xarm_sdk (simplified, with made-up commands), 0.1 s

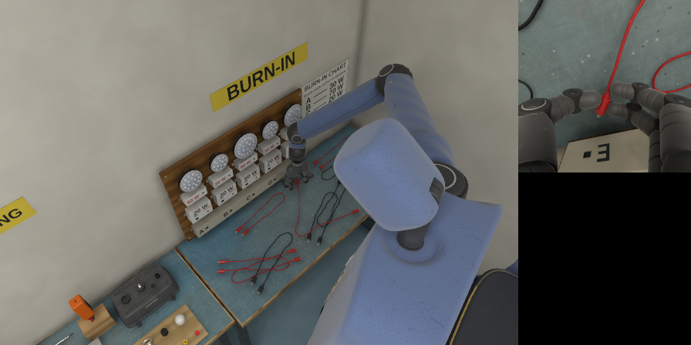R 688 -591 35, 8 -11 -99, 59 81 -4, 9, tips 0 -16 158, 15 16 159, -15 14 160. Base. Camera 8 395 1424, 47 -50 -73, -78 -61 -8
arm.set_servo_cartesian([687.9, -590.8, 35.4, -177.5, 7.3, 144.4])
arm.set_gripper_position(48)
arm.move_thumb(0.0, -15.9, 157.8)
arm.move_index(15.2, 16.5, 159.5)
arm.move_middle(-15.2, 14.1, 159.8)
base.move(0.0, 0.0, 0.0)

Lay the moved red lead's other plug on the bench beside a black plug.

arm.set_servo_cartesian([646.9, -609.6, 45.5, -177.6, 7.3, 136.5])
arm.set_gripper_position(0)
arm.move_thumb(0.0, -13.2, 157.0)
arm.move_index(15.2, 15.6, 159.4)
arm.move_middle(-15.2, 11.2, 158.7)
base.move(0.0, 0.1, 0.0)
